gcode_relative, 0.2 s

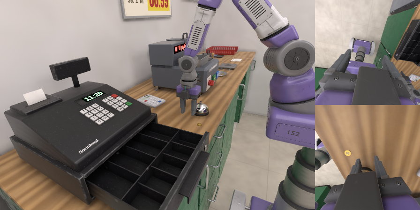R 84 -500 923, 0 0 -100, 0 -100 0, 40. L 426 -52 1232, 0 0 -100, 0 -100 0, 94. Camera 755 -228 1306, -76 -49 -43, -52 85 -7

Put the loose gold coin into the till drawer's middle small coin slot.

T1 G91 G1 X12.1 Y28.8 Z-4.4
T2 G91 G1 X0.0 Y-0.1 Z0.0
